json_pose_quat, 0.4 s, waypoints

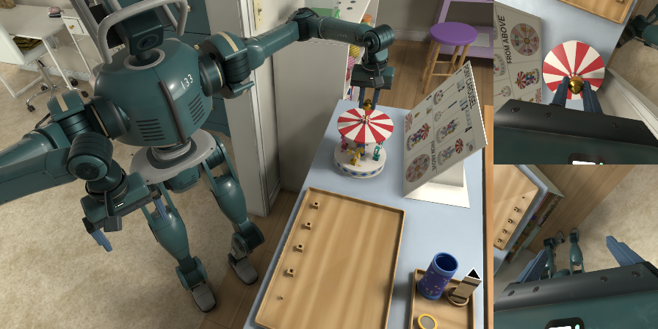R 365 -200 373, 0 0 -100, 0 -100 0, 110. L 280 546 271, 1 -1 -100, -80 -61 -1, 26. Base. Camera 850 -165 940, -63 30 -72, 53 84 -11
{"right": {"position": [0.365, -0.200, 0.373], "rotation": [0.000, -1.000, 0.000, 0.000], "gripper": 0.110}, "left": {"position": [0.280, 0.546, 0.271], "rotation": [0.000, 0.896, -0.444, 0.006], "gripper": 0.026}, "base": [0.000, 0.000, 0.000]}

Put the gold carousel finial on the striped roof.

{"left": {"position": [0.269, 0.566, 0.264], "rotation": [-0.002, 0.915, -0.403, 0.001], "gripper": 0.000}}
